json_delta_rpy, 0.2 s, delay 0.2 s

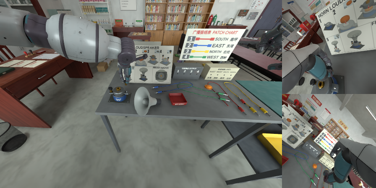R 662 -395 1144, 40 -13 -91, 91 12 39, 40, tips 22 17 145, 22 99 147, 9 54 93. L 782 192 916, -2 2 -100, -81 -58 1, 14, tips 23 -41 153, 31 -75 154, 5 -75 154. Base. Camera 252 12 1273, 74 11 -66, 14 -99 0

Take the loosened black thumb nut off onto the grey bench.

{"right": {"grip": 0.34}, "left": {"position": {"x": 8.7, "y": 2.9, "z": -10.7}, "rotation": {"roll": -0.3, "pitch": -0.1, "yaw": -17.1}, "grip": 0.00}}
